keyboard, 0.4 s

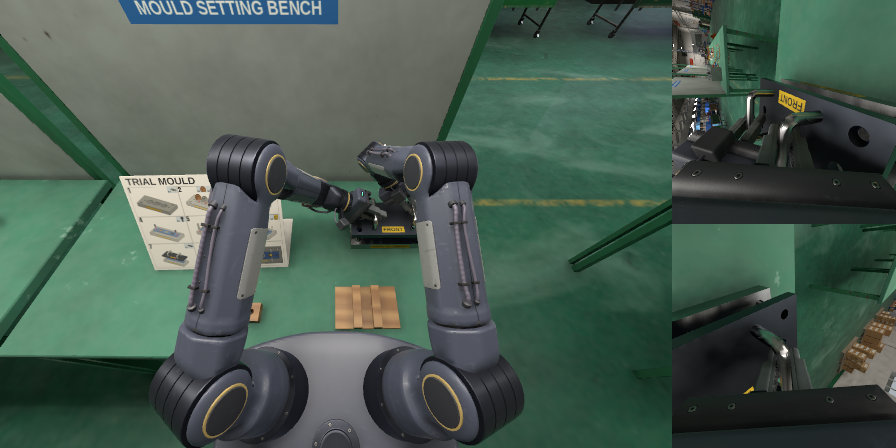R 250 617 489, 66 70 -29, 73 -68 1, 14. L 136 614 464, 86 51 1, -50 86 -1, 14. Base. Head 0 54. Camera 730, 0 82 58, 100 0 0

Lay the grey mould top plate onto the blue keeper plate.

R> d1 f9 x14 L> f9 x13
